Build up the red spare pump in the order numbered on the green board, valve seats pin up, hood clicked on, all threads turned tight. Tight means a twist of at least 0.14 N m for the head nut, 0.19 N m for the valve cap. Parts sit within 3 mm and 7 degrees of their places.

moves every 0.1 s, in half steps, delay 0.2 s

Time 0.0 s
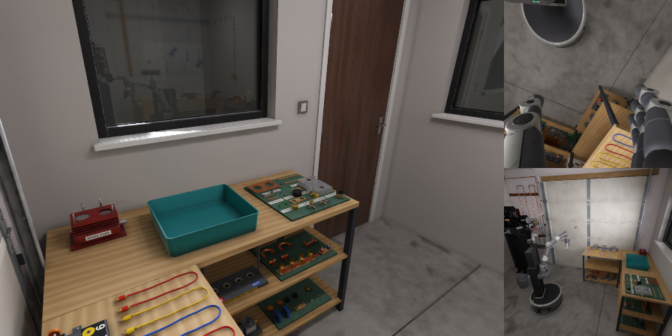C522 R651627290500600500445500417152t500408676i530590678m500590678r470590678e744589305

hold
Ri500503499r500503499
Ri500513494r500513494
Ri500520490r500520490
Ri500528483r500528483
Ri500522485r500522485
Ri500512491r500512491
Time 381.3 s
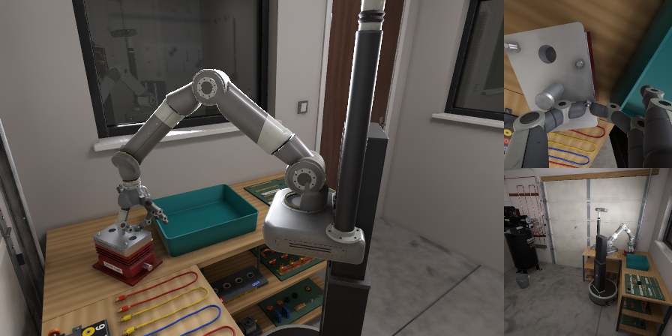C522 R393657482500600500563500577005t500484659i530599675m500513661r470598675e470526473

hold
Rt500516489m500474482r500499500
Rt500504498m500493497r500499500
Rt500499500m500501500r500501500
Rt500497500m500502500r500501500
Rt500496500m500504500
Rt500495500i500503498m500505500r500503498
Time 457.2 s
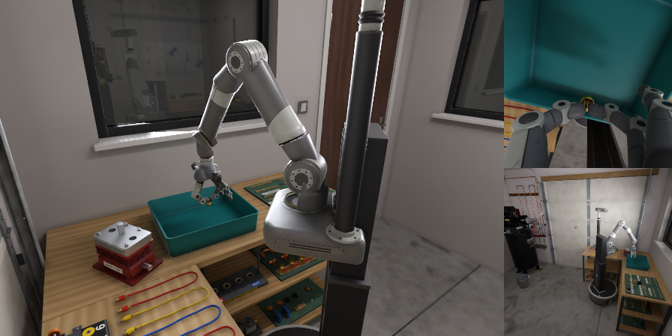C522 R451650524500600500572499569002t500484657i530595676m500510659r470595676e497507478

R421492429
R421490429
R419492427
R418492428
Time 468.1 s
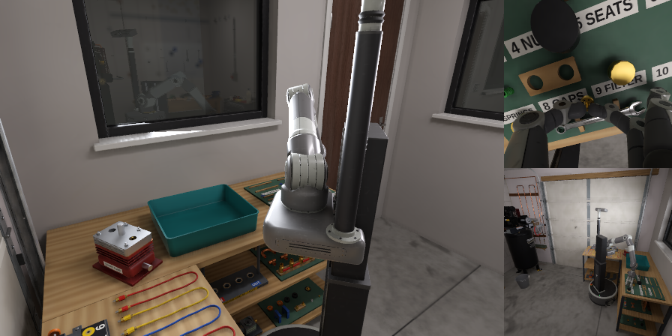C522 R583687599500600500598500521002t500485657i530610669m500510660r470613667e549544542

R499492499i500501499r500492505
R500484500r500492505
R500476500
R495470497
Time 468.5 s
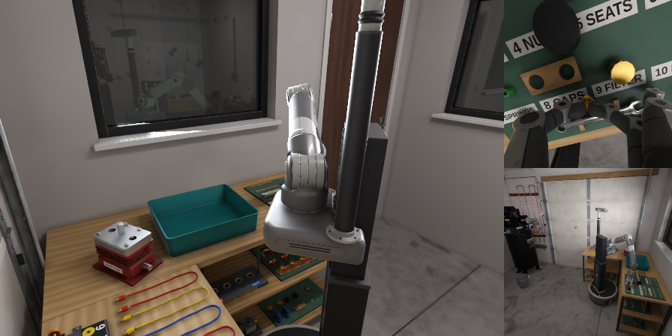C522 R582686599500600500598500521002t500485658i530605672m500510660r470603673e549543542

R470470487500496500500
R442470477500490500500
R421470466500488500500
R412470461500488500500
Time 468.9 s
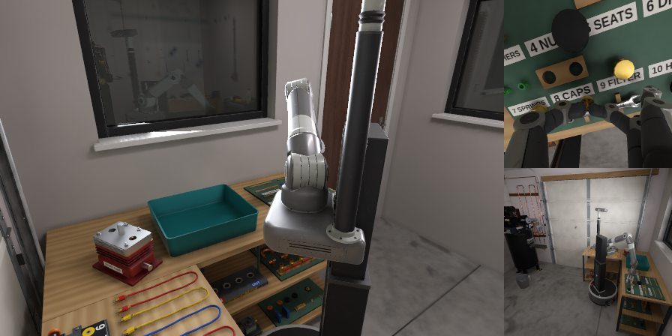C522 R578679597500600500597500523002t500485658i530603673m500510660r470599675e547538539

R406470458499486501500
R406470458497486500500
R408470459499486499500
R408470459500486500500
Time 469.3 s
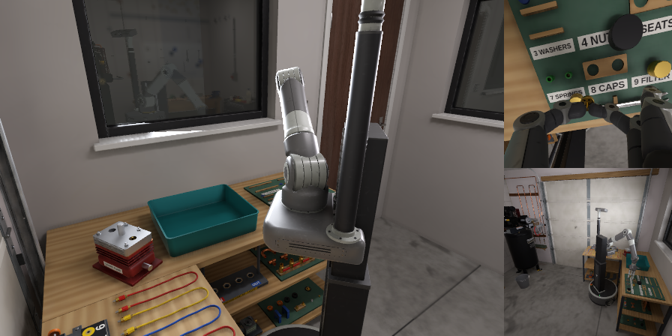C522 R558673588500600501594500533002t500485658i530603673m500510660r470599675e537527531

R408470456499486501500
R409470458499486501500
R408470459499486501500
R408470456497486500500
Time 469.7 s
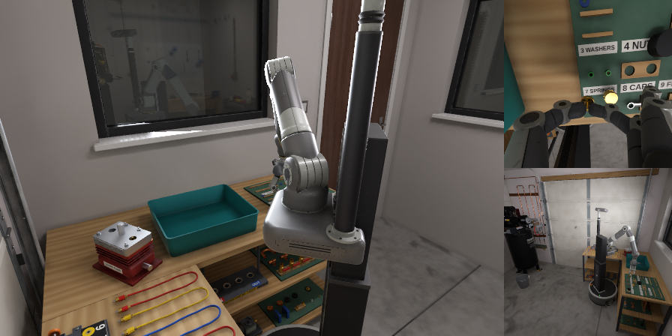C522 R538666578500600501590499543002t500485658i530603673m500510660r470599675e526519521

R409472455497488500500
R408472456499488501500
R409474458500486500500
R409476455500486500500e478480458
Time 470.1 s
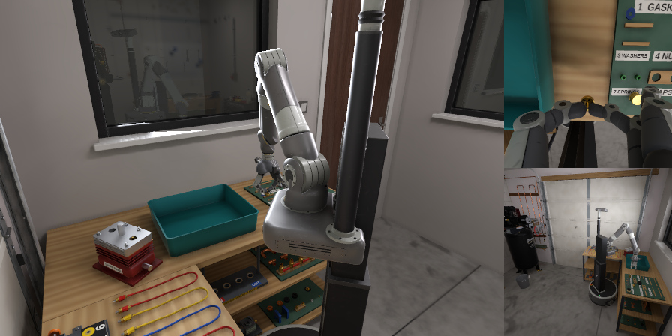C522 R517659568500600500585500552002t500485658i530603673m500510660r470599675e517512510

R407482452499486501500
R406486455499486501500
R405492453499486501500
R405492453500486500500
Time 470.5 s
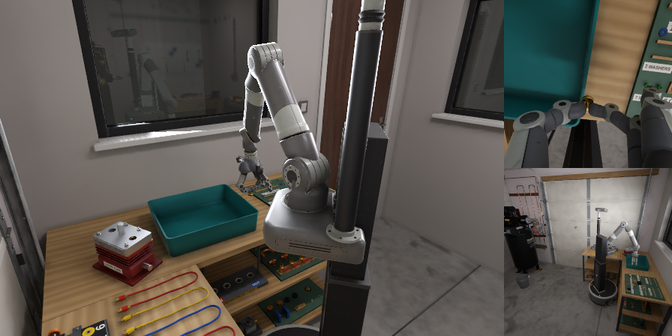C522 R496655558500600501579500561002t500485658i530603673m500510660r470599675e511508500

R407492452500486500500
R407492452499486501500
R407492452499486501500
R408492451499486501500
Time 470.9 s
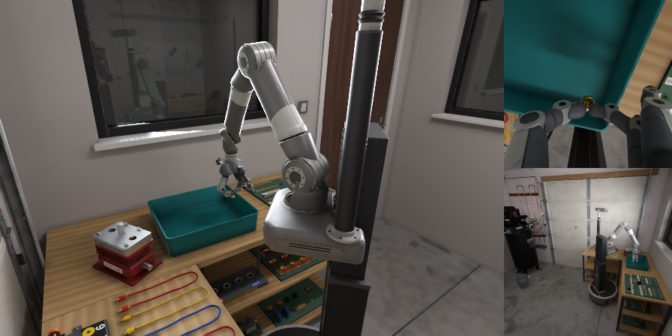C522 R475653547500600500572499570002t500485658i530603673m500510660r470599675e504507492

R407492449500486500500
R407492449500486500500
R407492449499486501500
R410492449499486501500
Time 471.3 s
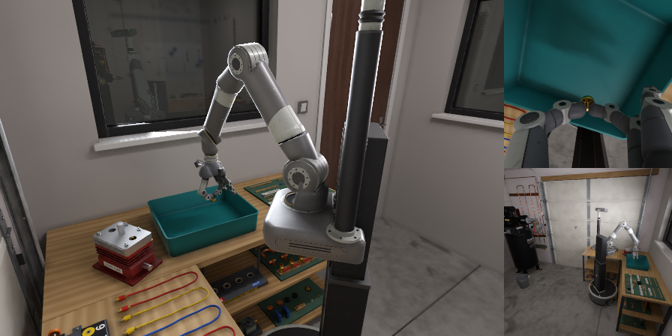C522 R454651536500600500564500577002t500485658i530603673m500510660r470599675e497508486

R410492449501486501500
R408492448501486501500
R407492446499486501500
R410492446499486501500
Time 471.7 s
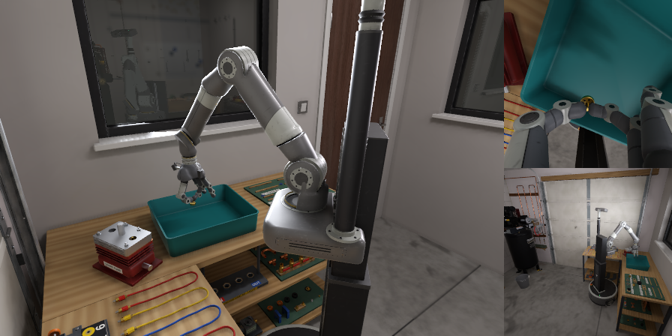C522 R434649524500600500555500584002t500485658i530603673m500510660r470599675e490511480

R411492448500486500500
R410492446501486501500e465526485
R410492446501486501500
R411492448499486501500
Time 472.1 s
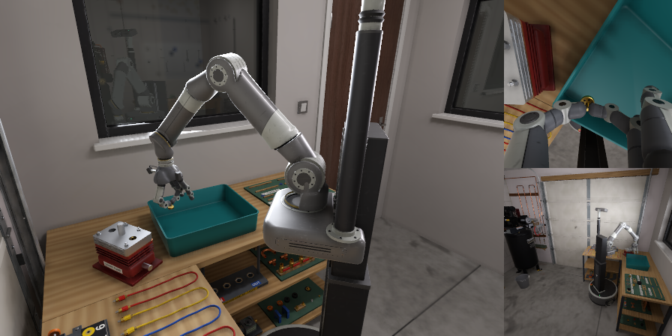C522 R413647512500600500546500589002t500485658i530603673m500510660r470599675e482516475

R410492444499486501500
R411492445501486501500
R410492444501486501500
R413494444499486501500
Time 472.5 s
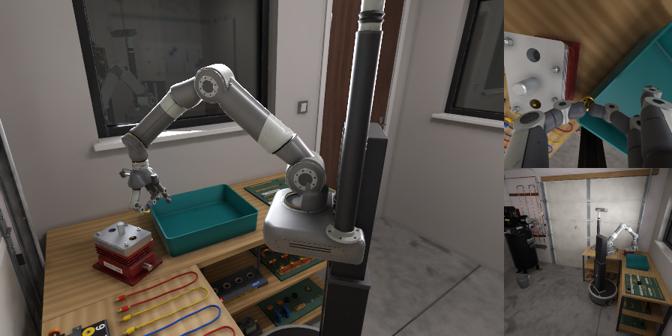C522 R393646499500600500536500593002t500485658i530603673m500510660r470599675e473523471

R419496448499488501500
R429498456500488503500
R444498464500492503500
R462500475500494500500
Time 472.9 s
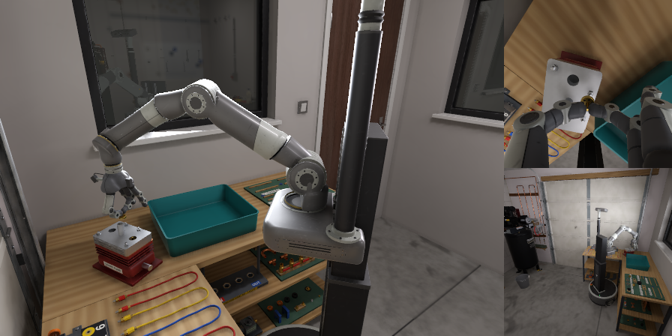C522 R374644487500600500526500597002t500485658i530603673m500510660r470599675e463534467

R481500488
hold
R501498501500500503500
hold
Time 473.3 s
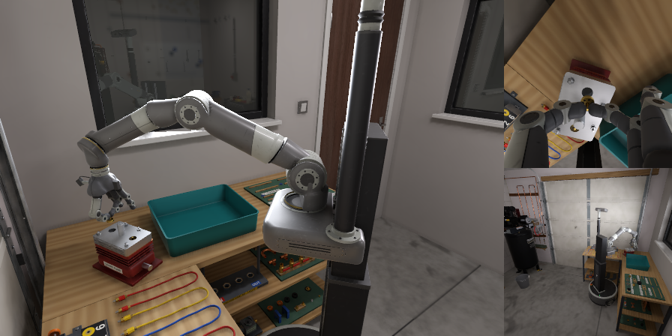C522 R367645482501600500522500598002t500485658i530603673m500510660r470599675e458542465

hold
hold
R500500500
R500512500
R500534500
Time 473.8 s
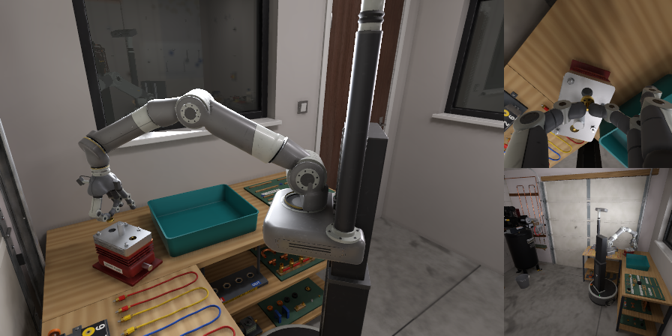C522 R367644483499600500522500598002t500485658i530603673m500510660r470599675e459541465

R499544499
R499538499
R500526500500500500500
R500518500
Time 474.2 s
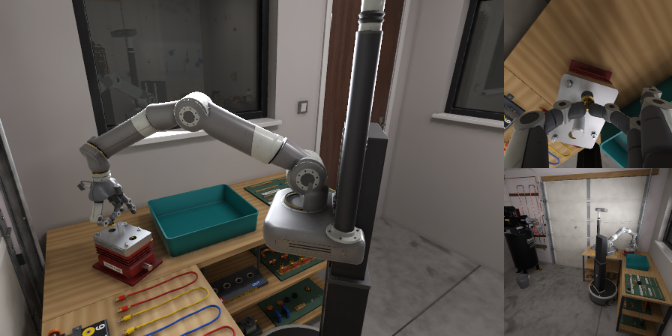C522 R367651482500600500522500598002t500485658i530603673m500510660r470599675e457544465

R500510500
hold
hold
hold
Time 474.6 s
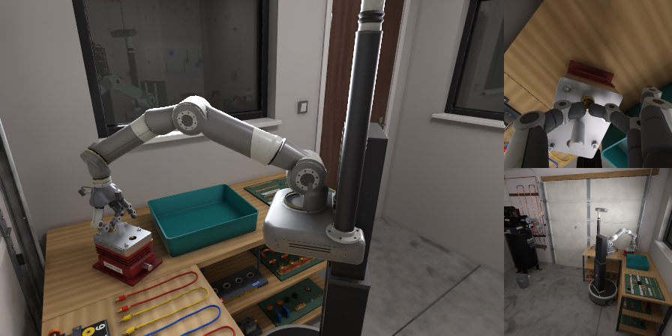C522 R367655482500600500522500598002t500485658i530603673m500510660r470599675e456547465

hold
R500510500
R500520500t500503498i500504498m500495497
R499516501t500501499i500501499m500498499
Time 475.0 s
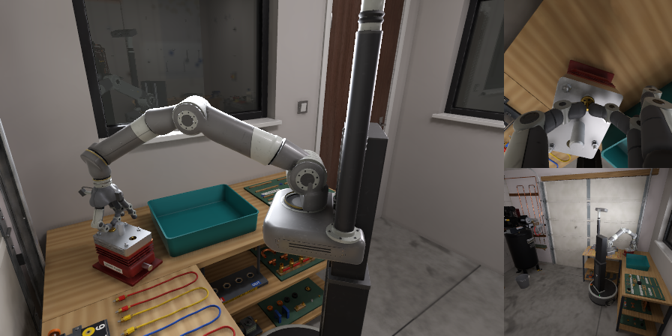C522 R367655482500600500522500598002t500485658i530603673m500510660r470599675e456546465

Rt500499500i500499500m500501500
Rt500498500i500499501m500502500
Rt500497500i500496502m500503500
Rt500495500m500504500
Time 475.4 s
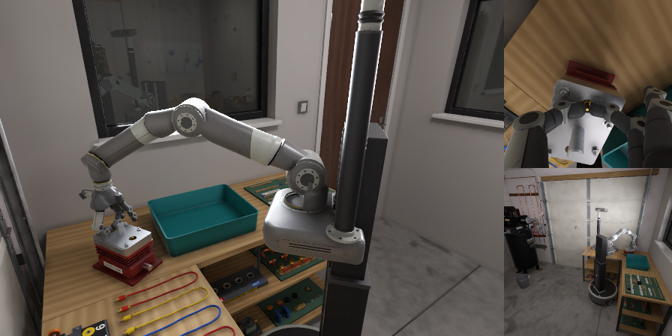C522 R367658483500600500522500598004t500484658i530603673m500512660r470599675e455548465

Rt500497500i500511493m500505500r500513492
Rt500498500i500516489m500504500r500519488
Ri500518487r500519487
Ri500510492r500512491
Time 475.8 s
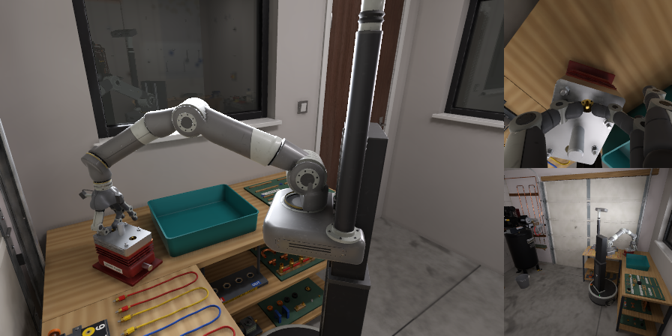C522 R367658483500600500522500598012t500480658i530607671m500516660r470605672e455548465

R504496502i500510492r500506495
R513472512500502500500i500507494r500505496
R527448524500504500500t500497500i500505496m500503500r500505496
R547442544500508500500i500505496r500504496
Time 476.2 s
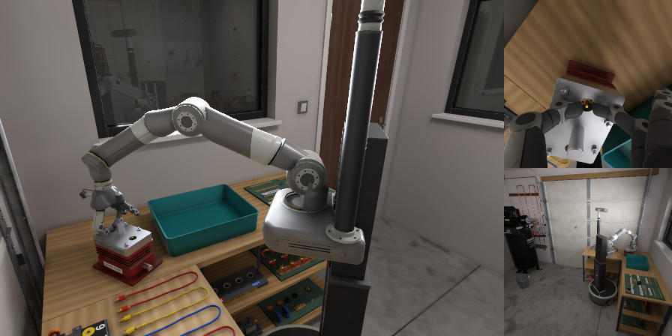C522 R367657483500600500522500597014t500480658i530619662m500518660r470619662e455547465

R564452561500510500500t500496500m500504500
R574472568499510499500t500496500i500504496m500504500r500503497
R578492570499510499500r500503497
R578504570499512499500m500503500e538462533
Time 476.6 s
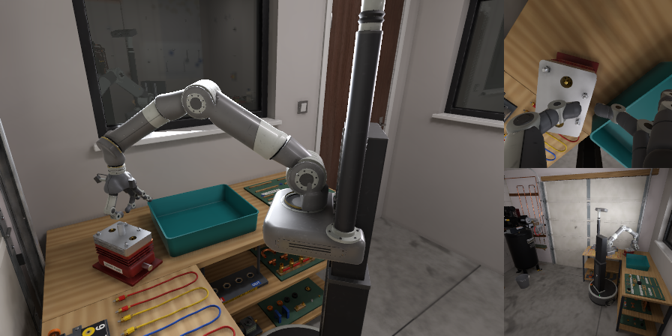C522 R379646494499600500528500596021t500477658i530623659m500521660r470621660e463535468

R578506573501512499500e535468533
R578508573501512499500m500501500r500503497
R576508571500512500500
R576508571499512499500
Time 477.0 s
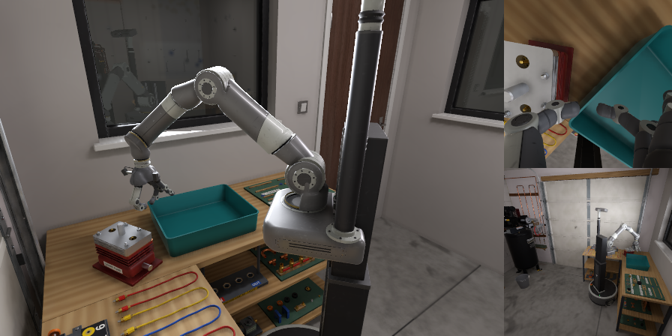C522 R396647510499600500537500593026t500475657i530625657m500524660r470620661e472525475

R578508573500512497500r500503497
R578510573501512499500
R576508571500510500500r500503497
R578508570500510500500r500507494
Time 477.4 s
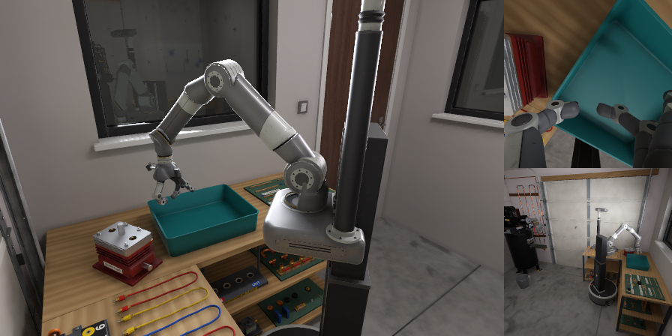C522 R414649526500600500545500589026t500474657i530625657m500524660r470618662e479521482

R579508571501512499500
R578508573501512499500r500508493
R576510571500512500500r500503497
R576510571500512500500
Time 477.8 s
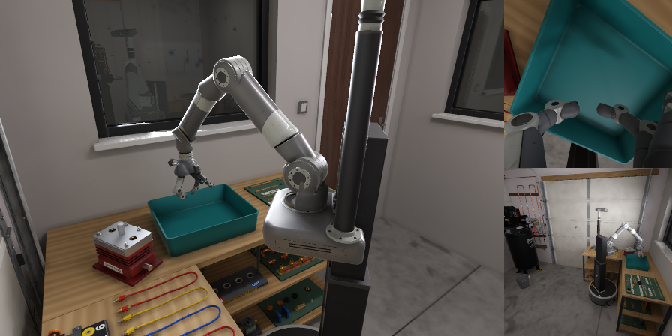C522 R431651542500600500553500585027t500474658i530625657m500524660r470623658e485518489

R579508571500512500500
R579508571500512500500
R578510570501512499500
R576510571501512499500e527508543
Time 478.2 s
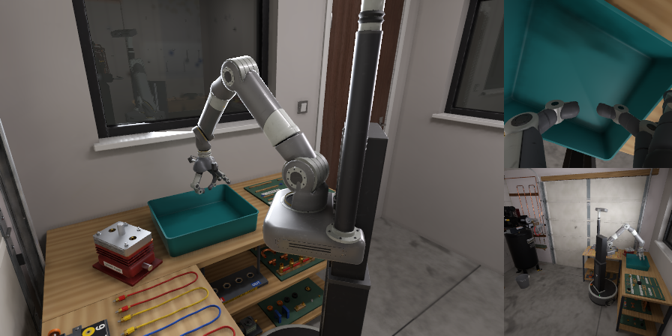C522 R449653559499600500561500580027t500474658i530625657m500524660r470625657e491518497

R576510571500512500500
R578510573500512500500
R578512573500512500500
R578516570500512500500
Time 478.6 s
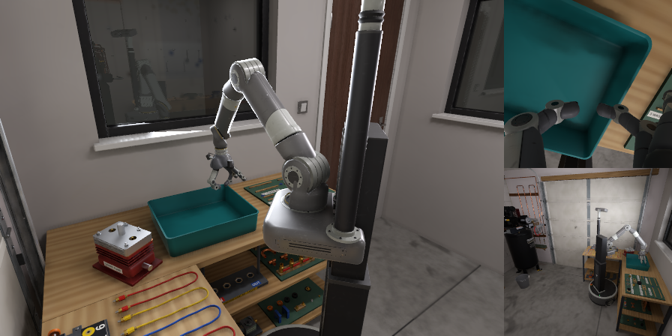C522 R466655575500600500568500574027t500474658i530625657m500524660r470625657e497520507

R578516570501512499500
R576520571501510499500
R574524568500510500500
R574530568501512501500
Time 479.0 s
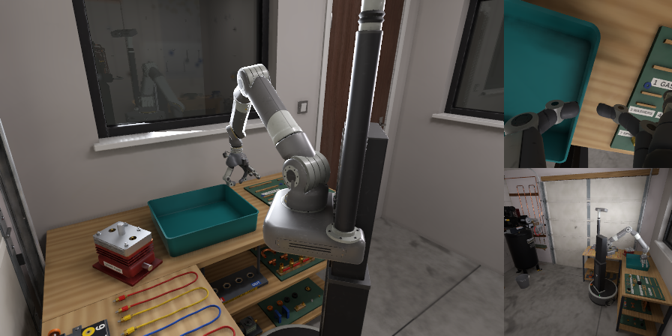C522 R483658591500600500574500567027t500474658i530625657m500524660r470625657e502525517

R574536568503512500500
R573540564501510499500
R570542564500510500500
R564540561501510501500
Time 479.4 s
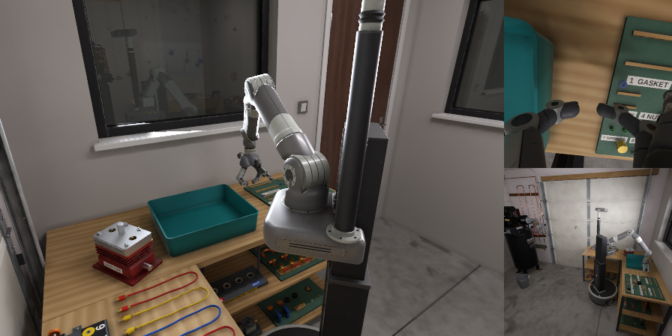C522 R500666606500600500580500561027t500474658i530625657m500524660r470625657e508534528

R558536553503508500500
R543526539503508500500
R531518526
R518510514501502499500
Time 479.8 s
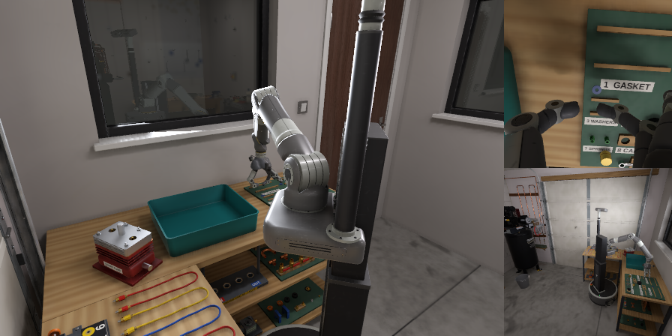C522 R513675619500600499584500555027t500474658i530625657m500524660r470625657e514546539

hold
hold
hold
R500528500
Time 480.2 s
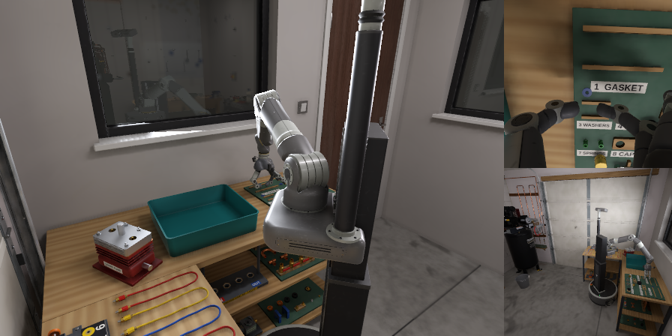C522 R516676622500600500585500553027t500474658i530625657m500524660r470625657e516550542

R499554499
R497560500
R499546501
R501534499
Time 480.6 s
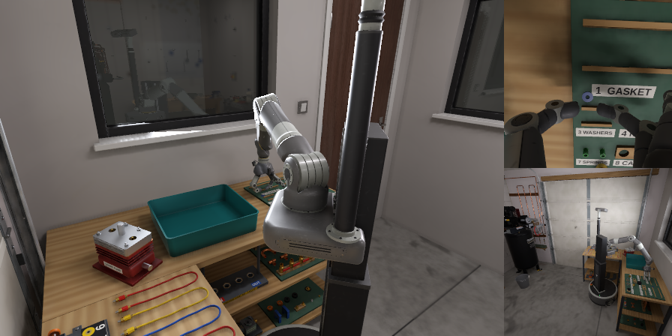C522 R516684622500600500584500554027t500474658i530625657m500524660r470625657e516553543

R500520500
R500510500
hold
hold
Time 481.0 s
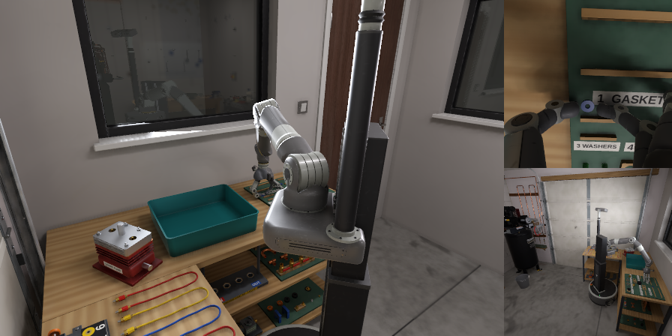C522 R516691622500600500585500553026t500474658i530625657m500524660r470625657e516559545

Rt500504500m500496500
hold
Rt500504500m500495500
Rt500503501m500496501
Rt500503501m500496501
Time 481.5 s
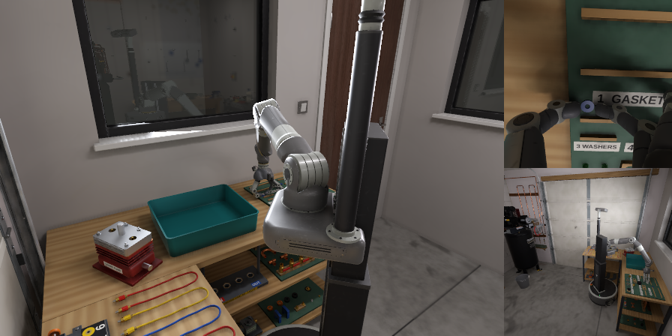C522 R516691622500600500585500553020t500477657i530625657m500521660r470625657e516559545

Rt500503500m500495500
Rt500501500m500498500
Rt500500499i500498502m500497498r500498502
Rt500502498i500493506m500495497r500493506
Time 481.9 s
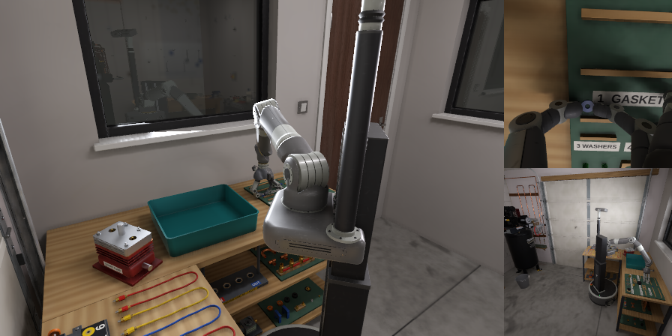C522 R516691622500600500585500553015t500479658i530625657m500518660r470625657e516559545

Ri500493506r500493506
Rt500503499i500492506m500495498r500492506
Ri500492506r500492506
hold
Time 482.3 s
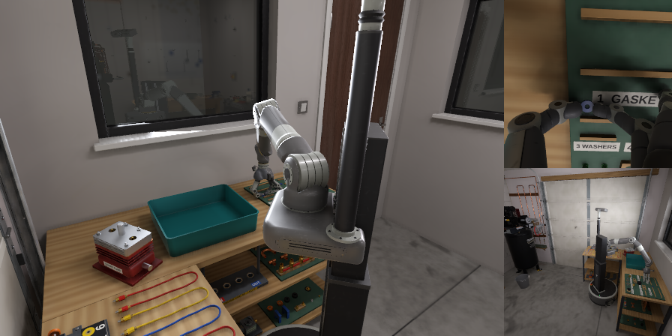C522 R516691622500600500585500553015t500479658i530620661m500517660r470620661e516559545

Ri500492506r500492506
R497498497
R497492497i500492505r500492505
R499486499i500492505r500492505
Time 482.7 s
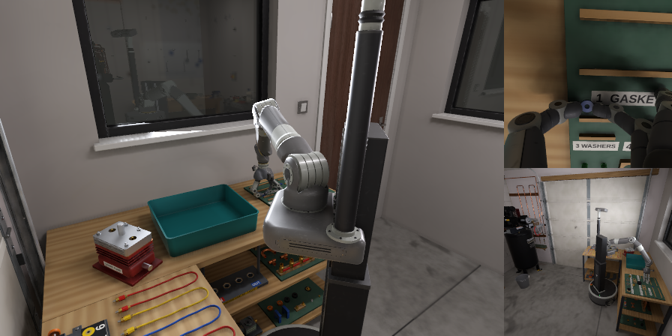C522 R517690622501600501585498553015t500479658i530615665m500517660r470615665e515559545

R497478497i500492505r500492505
R488458487i500492505r500492505e504462486
R476442470
R458438449
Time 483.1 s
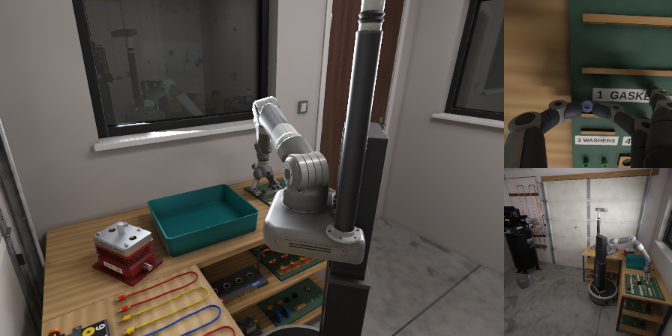C522 R516686621500600500585499553015t500479658i530606671m500517660r470606671e515556544

R444442434
R439444428
R441444427
R441446427
